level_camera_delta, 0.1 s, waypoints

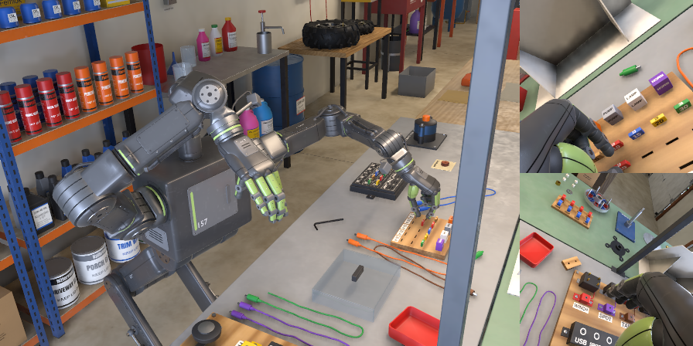R -27 491 884, 0 100 0, 72 0 -70, 96, tips 15 -12 123, 21 106 124, 4 106 125, -13 107 122, -28 104 102. L 420 763 1263, 4 100 -2, -88 5 47, 4, tips 15 -33 124, 16 -61 125, 7 -44 74, -10 -40 66, -22 -39 60. Base. Camera 1676, -2 44 90, 100 5 0

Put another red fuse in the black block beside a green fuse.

R500500500500500500500 L500509500501500499501t500500500i500500500m500500500r500500500l500500500 B500500500
